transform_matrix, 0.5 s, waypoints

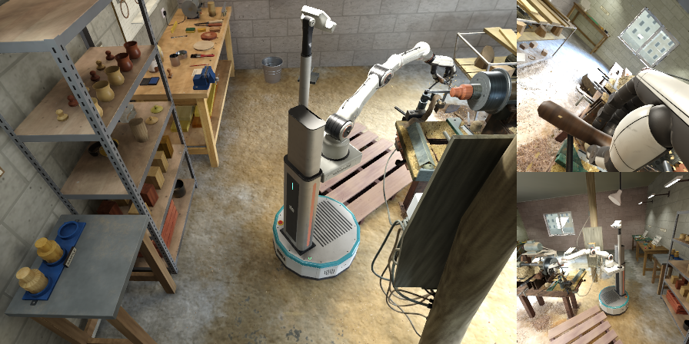R 965 22 272, 25 -22 -94, 86 -40 32, 26, tips 21 38 177, 30 86 178, 6 85 178, -18 81 172, -39 83 155. Base. Camera -965 -942 1387, 33 61 -72, 85 -53 -5
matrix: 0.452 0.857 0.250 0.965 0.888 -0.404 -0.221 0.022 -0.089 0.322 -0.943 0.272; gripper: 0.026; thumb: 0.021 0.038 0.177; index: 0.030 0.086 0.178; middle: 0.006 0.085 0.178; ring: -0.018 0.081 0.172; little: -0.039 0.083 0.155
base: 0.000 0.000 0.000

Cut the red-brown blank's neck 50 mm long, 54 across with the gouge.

matrix: 0.451 0.858 0.247 0.964 0.888 -0.402 -0.224 0.018 -0.093 0.321 -0.943 0.272; gripper: 0.011; thumb: 0.016 0.065 0.168; index: 0.029 0.071 0.173; middle: 0.007 0.074 0.173; ring: -0.017 0.078 0.172
